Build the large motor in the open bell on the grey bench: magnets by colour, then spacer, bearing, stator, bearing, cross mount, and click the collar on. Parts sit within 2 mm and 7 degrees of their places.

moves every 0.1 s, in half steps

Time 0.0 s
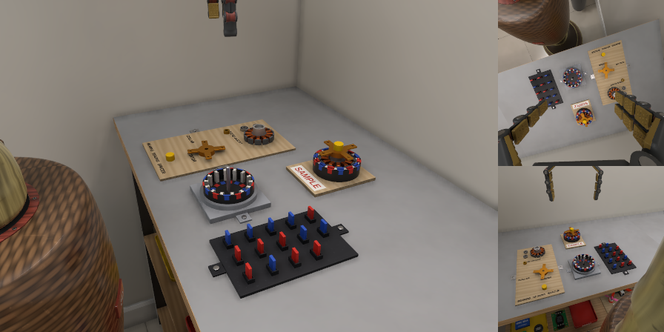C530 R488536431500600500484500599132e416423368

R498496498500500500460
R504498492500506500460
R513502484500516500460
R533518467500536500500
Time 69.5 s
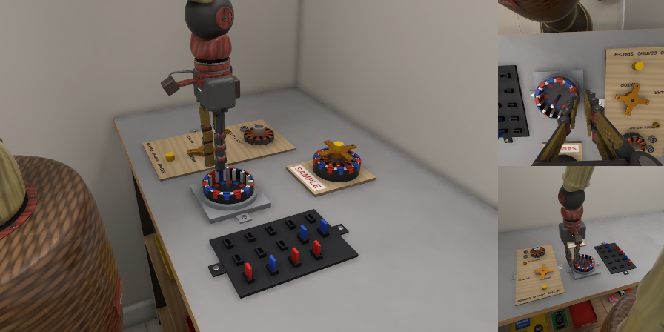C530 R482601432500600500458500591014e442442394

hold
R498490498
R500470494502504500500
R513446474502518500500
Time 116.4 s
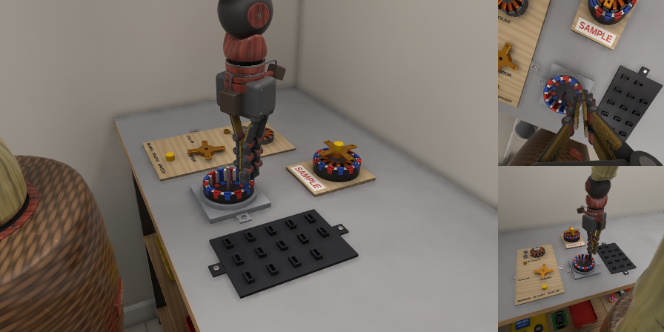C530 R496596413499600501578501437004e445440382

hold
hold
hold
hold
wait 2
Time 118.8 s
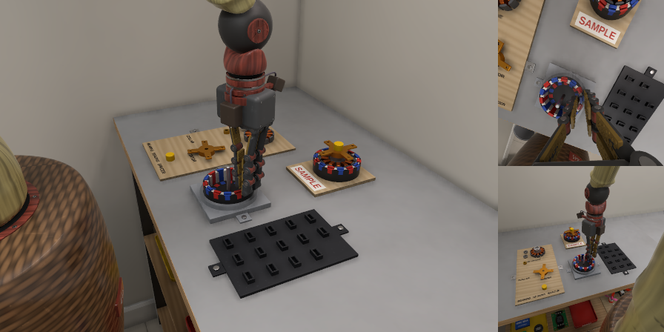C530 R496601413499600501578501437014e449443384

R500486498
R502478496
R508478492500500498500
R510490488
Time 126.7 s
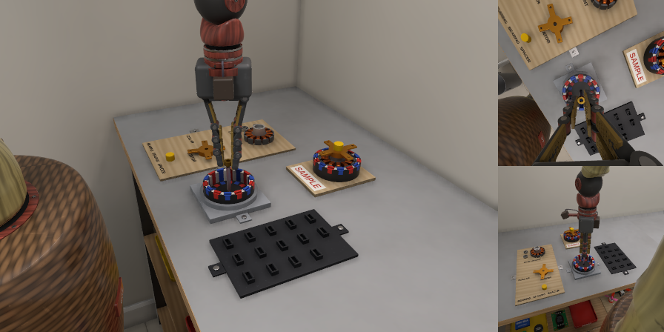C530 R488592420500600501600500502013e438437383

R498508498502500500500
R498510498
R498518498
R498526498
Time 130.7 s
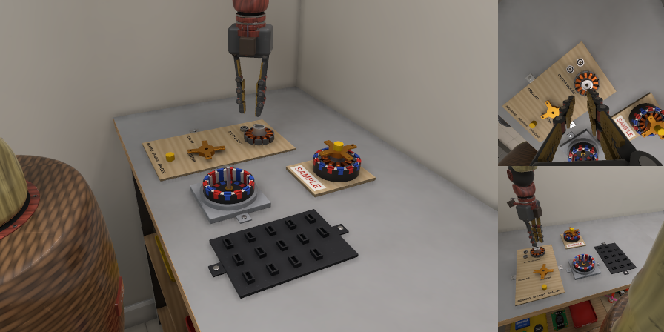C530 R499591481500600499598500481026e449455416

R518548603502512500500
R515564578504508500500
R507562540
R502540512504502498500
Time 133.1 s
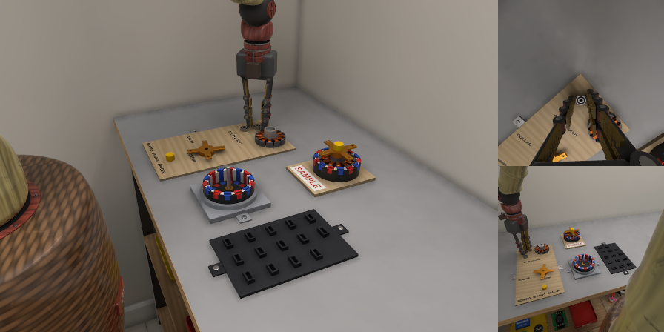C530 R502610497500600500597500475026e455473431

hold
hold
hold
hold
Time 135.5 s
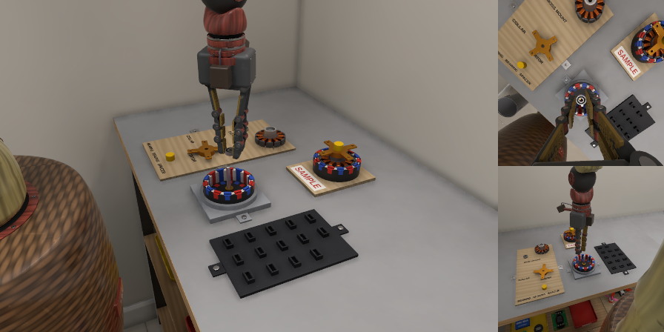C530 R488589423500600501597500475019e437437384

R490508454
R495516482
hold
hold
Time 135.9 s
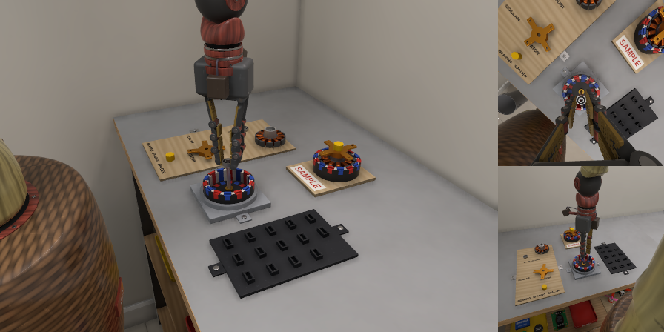C530 R488592420500600500597500475019e438438383

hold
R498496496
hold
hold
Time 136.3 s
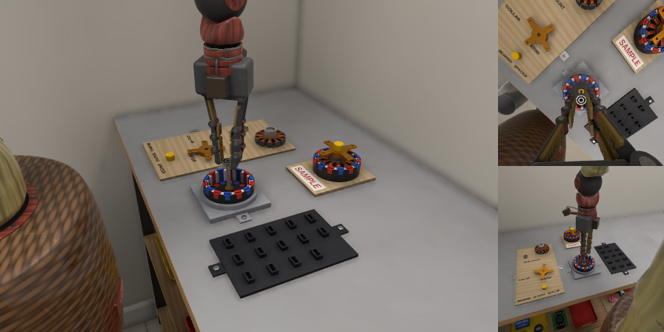C530 R488592420500600500597500475019e438437383

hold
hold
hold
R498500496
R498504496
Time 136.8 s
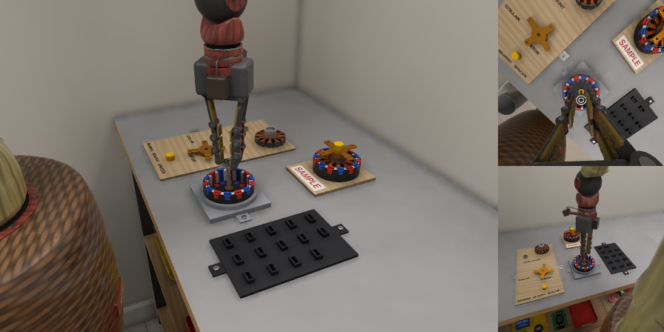C530 R488592420500600500597500475019e438438383

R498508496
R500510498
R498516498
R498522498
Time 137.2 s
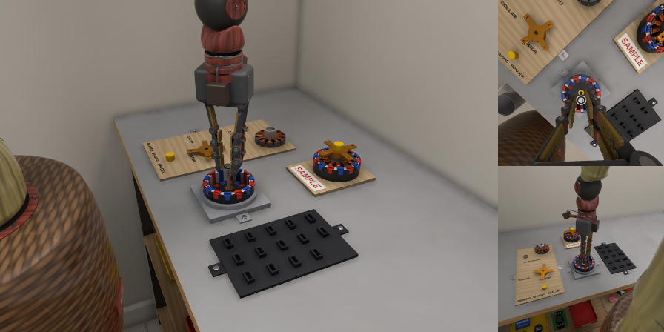C530 R488595420500600500597500475019e440439384

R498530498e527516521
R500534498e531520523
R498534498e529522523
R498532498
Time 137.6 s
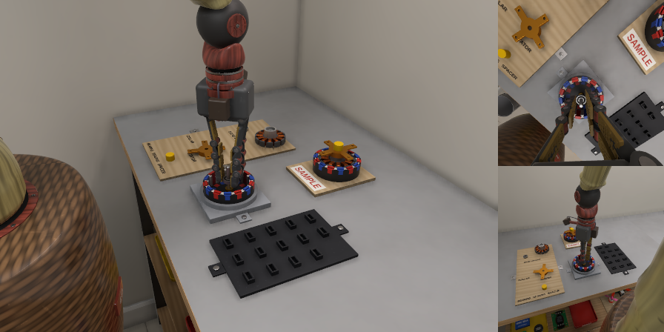C530 R488602420500600500597500475019e444442387

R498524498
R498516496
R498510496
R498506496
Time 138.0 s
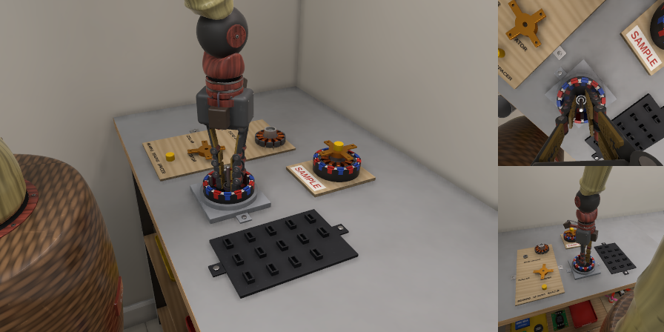C530 R488605420500600500597500475019e446444389

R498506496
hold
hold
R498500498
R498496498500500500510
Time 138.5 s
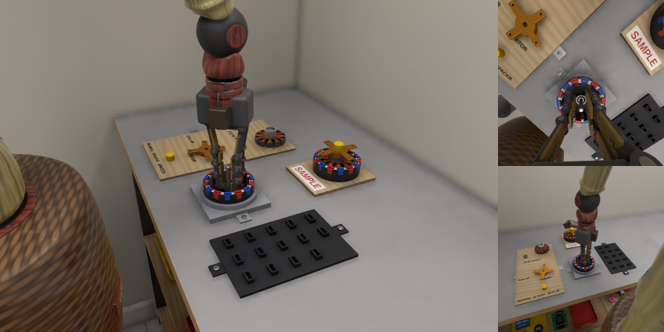C530 R488605420500600500597500475019e447444389

hold
hold
hold
hold
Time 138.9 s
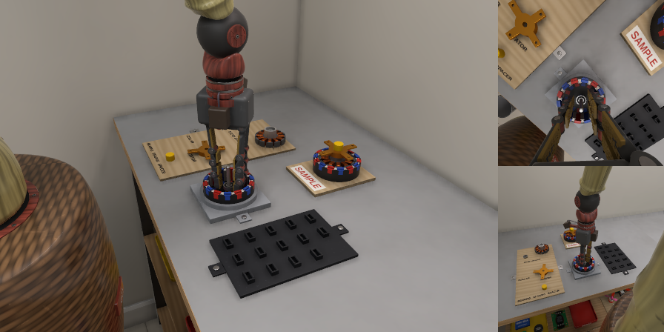C530 R488605420500600500597500475030e446444389

hold
R500494498
R500482498
R500464498
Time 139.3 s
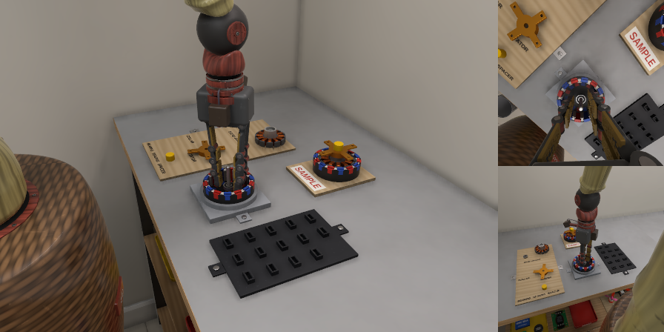C530 R488603420500600500597500475030e446443389

R498440498
R500426500
R505438516
R513464538500498500509
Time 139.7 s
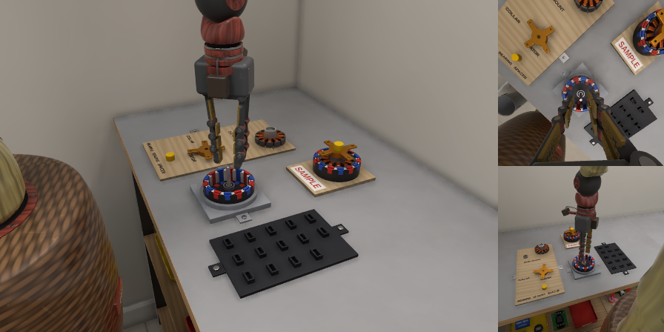C530 R488592421501600501597499475030e438437383

R529486573498496502500
R540494601500496502500
R544498612500496500500
R542498613502494500500
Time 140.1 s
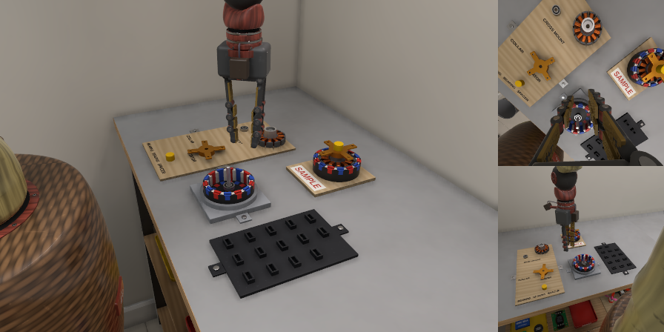C530 R497591443500600499598500478035e444442394

R542496613502494500500
R542496613502494498500
R544498612502496498500
R542502609502496498500
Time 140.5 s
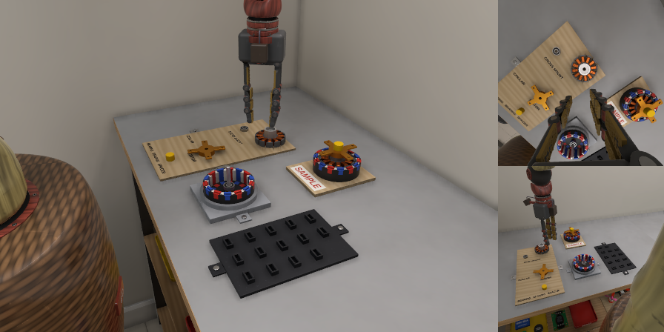C530 R506591466500600499598500482039e451450407

R533522589504496500500
R524540563
R511544528
R504532508502500498500
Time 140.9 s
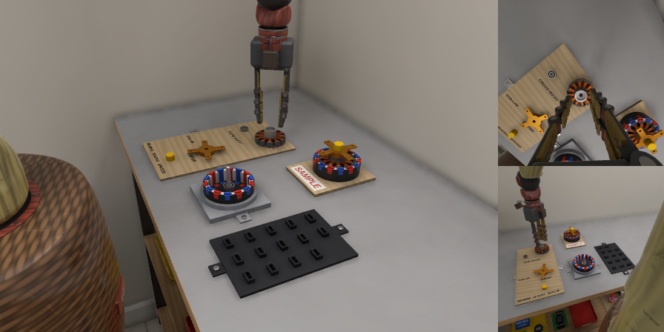C530 R510599478499600500599501483039e456460417

R498514496
hold
hold
R498498498
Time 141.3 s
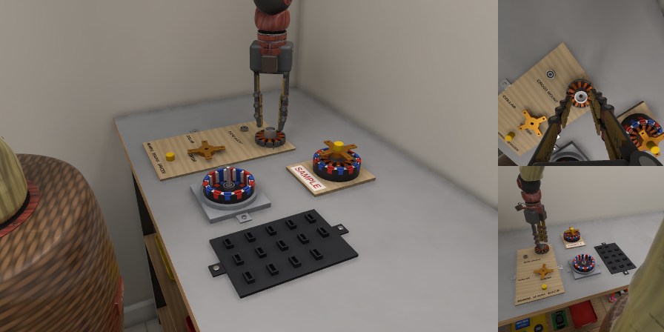C530 R510600478500600500599500483039e457461418

hold
hold
hold
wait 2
R498504498
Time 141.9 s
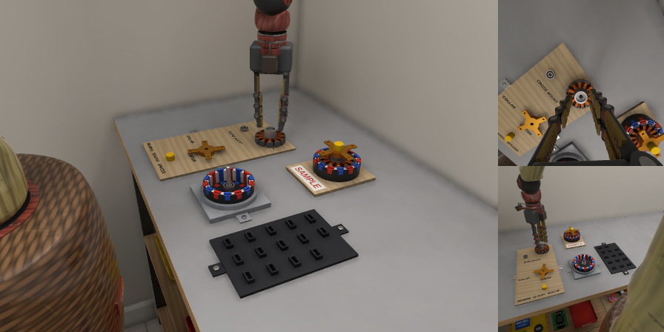C530 R510600478500600500599500483039e457461418

R498512498
R498516498
R500516498
R498512496
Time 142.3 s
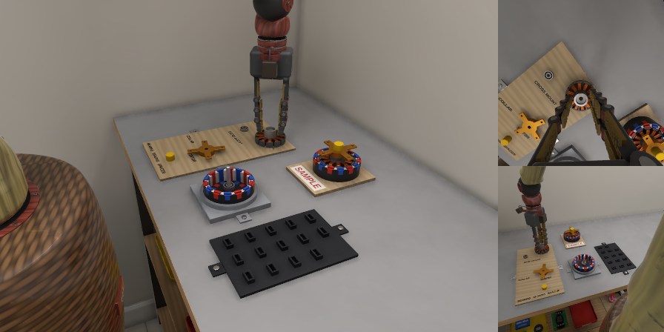C530 R510604478500600500599500483039e458463419

R498506496500500500462
hold
hold
R498496498
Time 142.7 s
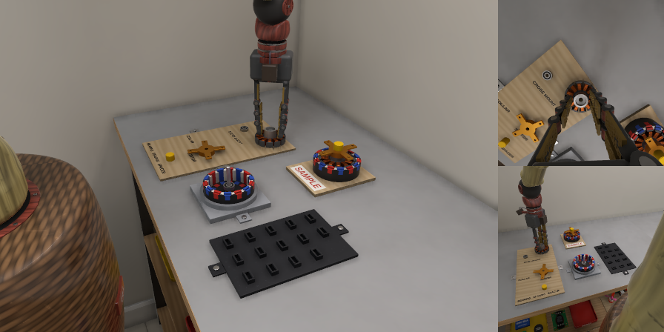C530 R510605478500600500599500483038e458464419

hold
hold
hold
hold
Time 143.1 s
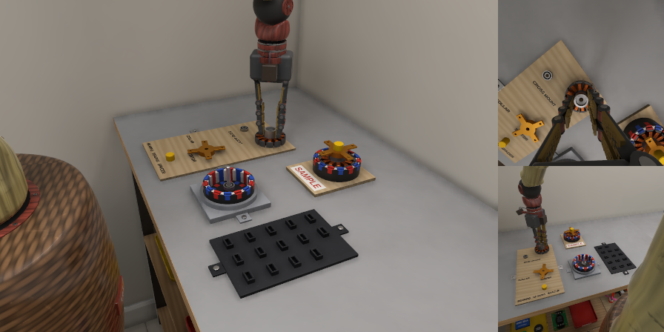C530 R510605478500600500599500483029e458464419

hold
hold
R498494498
R498484496
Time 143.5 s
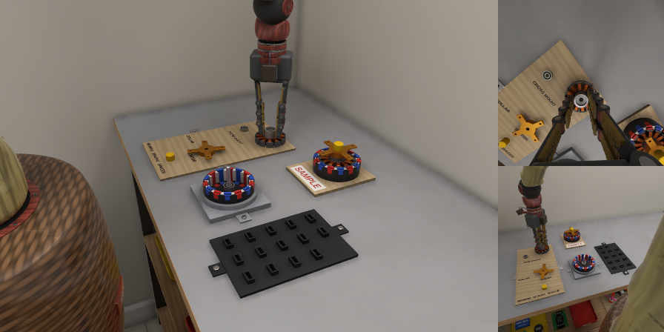C530 R510605478500600500599500483028e458464419

R496466490
R487438466
R476418437
R465412409
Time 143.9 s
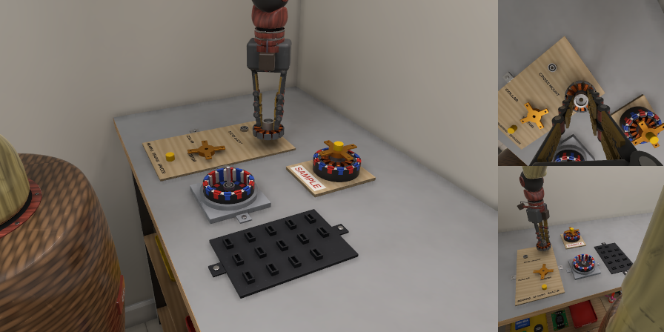C530 R508596472500600500599500484028e454455412

R458420393
R456446388
R456474388498498502500
R456492388
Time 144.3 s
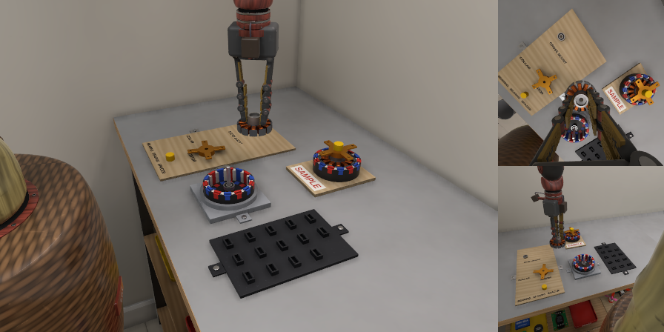C530 R499584450501600501599500484028e444442396

R456496388
R456496388
R458494391
R465494413
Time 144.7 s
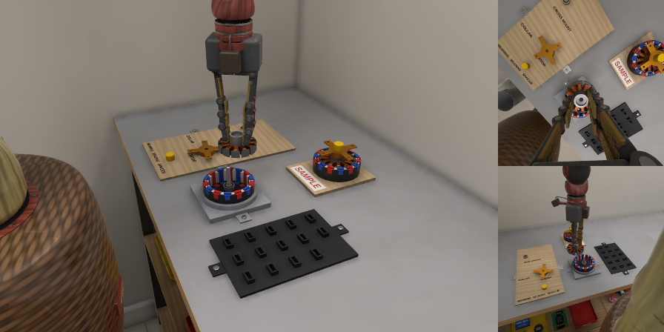C530 R492584430500600501599500484028e436436383

R476496441
R487506470498500500500
R496514488
R500510498
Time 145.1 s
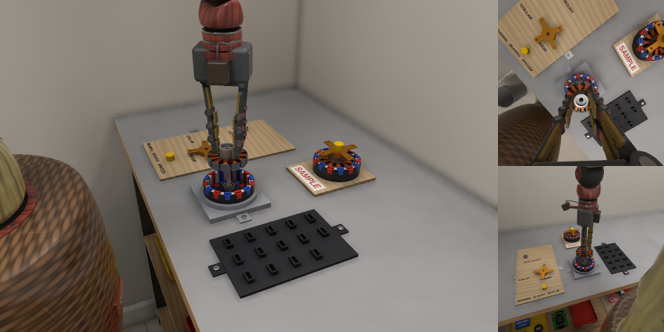C530 R488586419500600500599500484028e435435380

R500500498
hold
hold
hold
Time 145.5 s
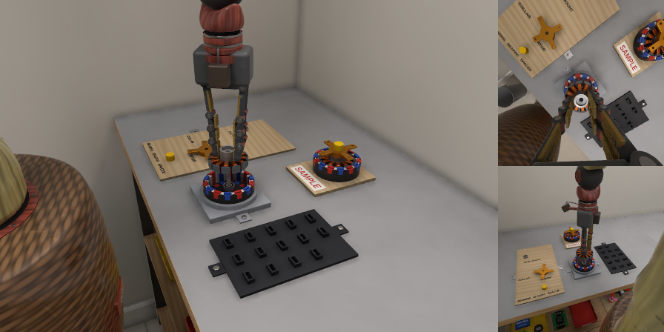C530 R488587419500600500599500484028e435435380

hold
hold
hold
hold
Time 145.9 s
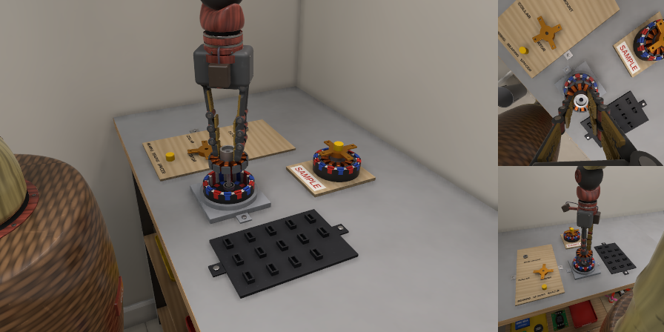C530 R488587420500600500599500484028e435435380

R498502498
R498508498500502500500
R498510498
R498508498
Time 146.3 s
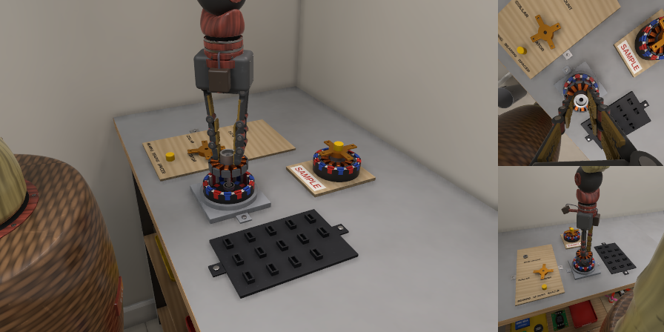C530 R488589420500600500599500484028e436436381

R498512496
R496516496
R498520496
R498520498
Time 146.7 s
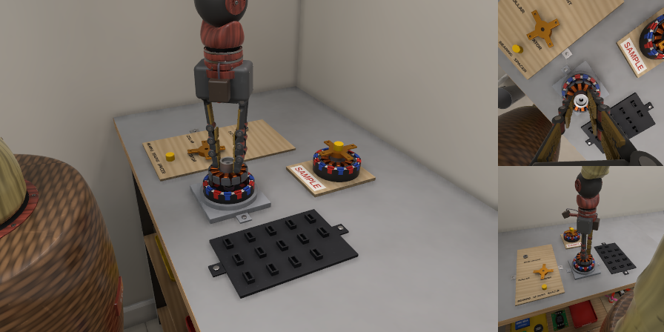C530 R488594419500600500599500484028e439438383

R498520498
R498516498
R498512498
R498508498
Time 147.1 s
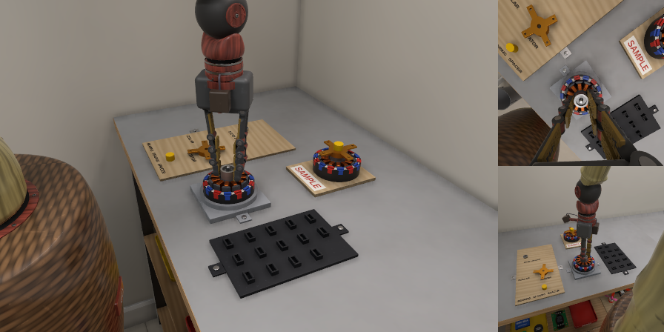C530 R488598420500600500599500484028e441440385

R498508498
R500508498
R498510496
R496512496
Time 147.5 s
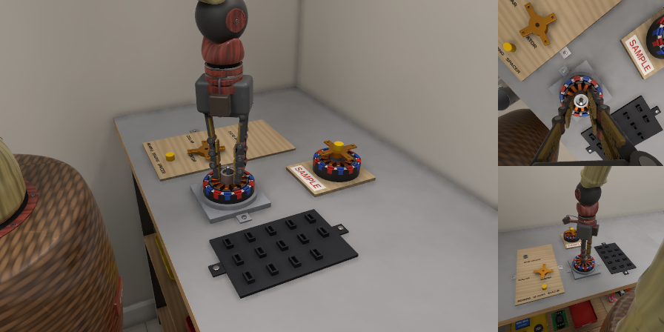C530 R488600419500600500599500483028e443441386

R496512496
R496510496
hold
hold
R498502496
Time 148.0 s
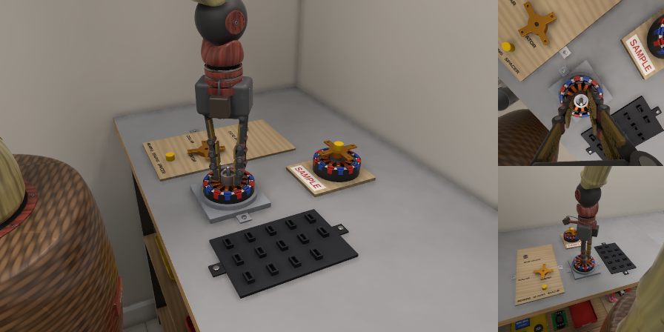C530 R488600419500600500599500483028e443441387

R498498498500500500510
R498496498500500500509
hold
hold
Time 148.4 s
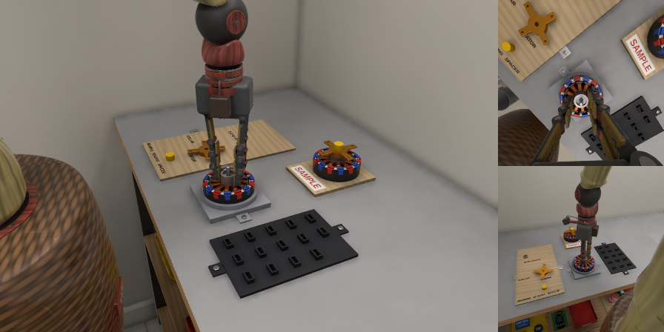C530 R488600420500600500599500483029e443441386

R498496498500500500500
hold
R498494496
R500480496
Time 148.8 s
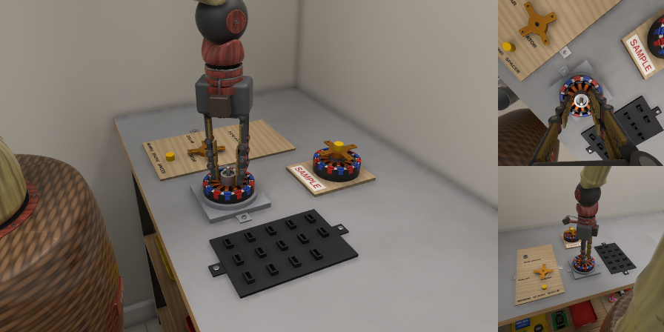C530 R487600419500600500599500484038e443441386

R500464498
R500450506
R499450518500498500492
R502466554
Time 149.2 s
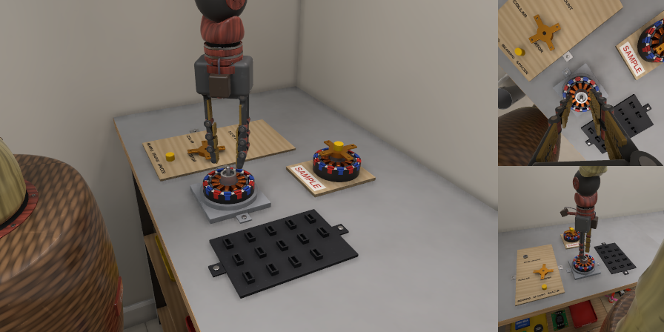C530 R488591422500600500599500484038e438437384

R507486590500498500500
R510500618500496502500
R511500628502494500500
R511496628502496500500
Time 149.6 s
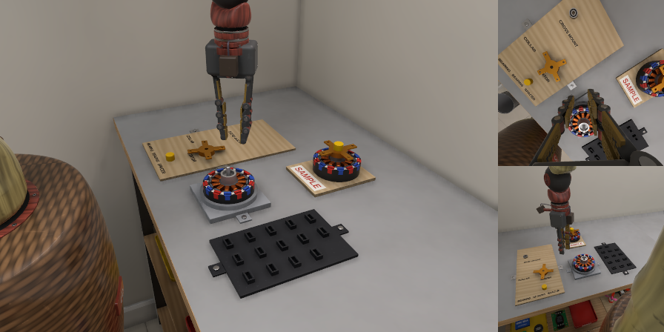C530 R490591443500600499599500487030e441441395

R509494626502496500500
R509494626502496500500
R509500626504494500500
R511514628
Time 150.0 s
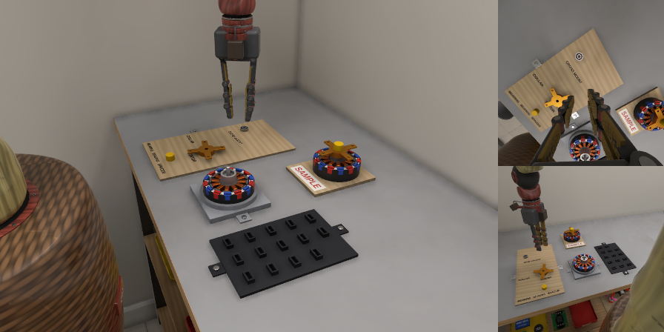C530 R492591473500600499600500490030e444449410

R511532624502496500500
R508554604502496500500
R505568576
R501560538
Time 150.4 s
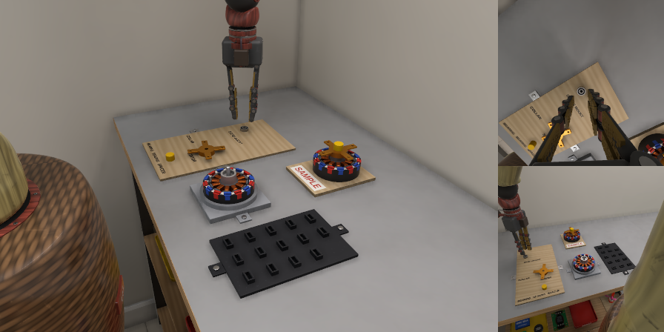C530 R494603493499600499600501492030e449463426

R500540510
R500516496504500498500
R500504494
hold
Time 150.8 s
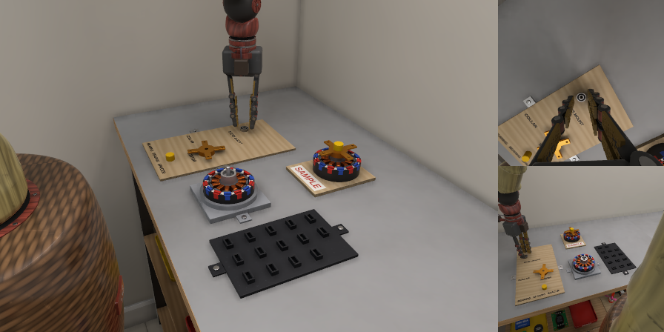C530 R494607494500600500600500492030e450466428

hold
hold
hold
R498504496
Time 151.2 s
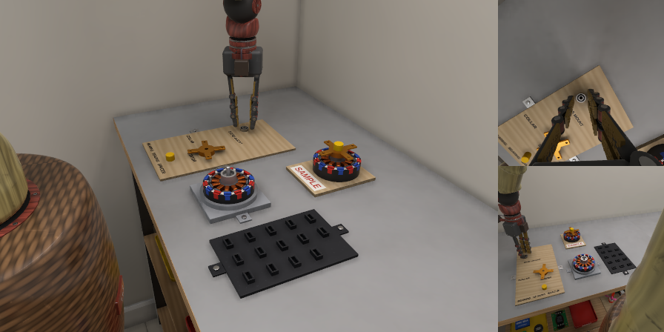C530 R494607494500600500600500492030e450467428

R498510496
R498512498
R500506500500500500471
hold
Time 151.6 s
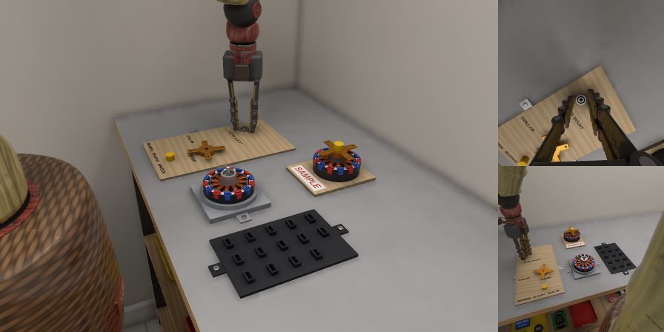C530 R494610494500600500600500492030e451468429

hold
hold
hold
hold
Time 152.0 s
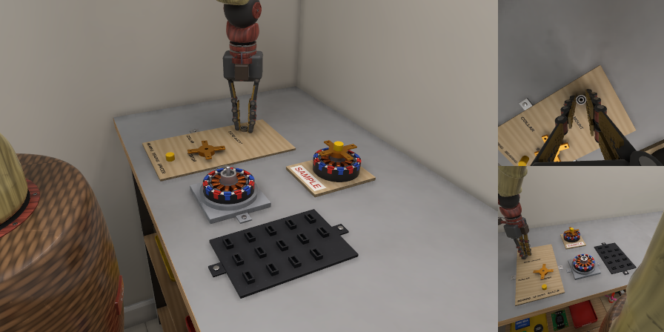C530 R494610494500600500600500492021e451468429

hold
hold
hold
hold
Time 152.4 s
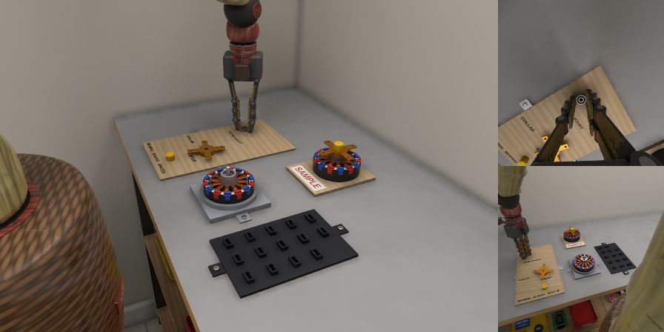C530 R494610494500600500600500492020e451468429

R498494496
R498482494
R498466488
R495442464
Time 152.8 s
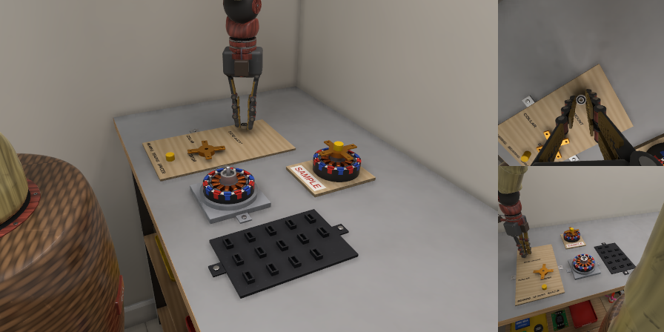C530 R494606493500600500600500492019e450466427

R492424434
R491416404
R488424386
R488450378
